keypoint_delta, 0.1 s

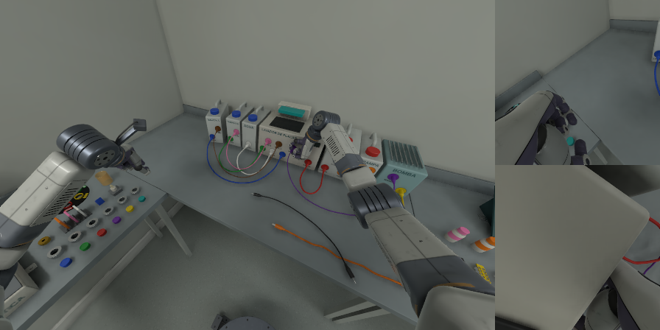R 198 484 620, -70 51 50, 39 86 -34, 2, tips 16 36 105, 19 63 108, 6 45 63, -10 43 56, -22 41 51. L -340 385 397, 21 96 20, 67 0 -74, 13, tips 17 -27 106, 17 -67 107, 7 -43 74, -10 -40 66, -21 -39 59. Base. Head 0 43. Camera 581, 0 68 73, 100 0 0

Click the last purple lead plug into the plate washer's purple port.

R499500500495487504506511495t501489503i498508499m500499506r500498504l500499504 L500500500t500500500i500500500m500499500r500500500l500500499 B500500500
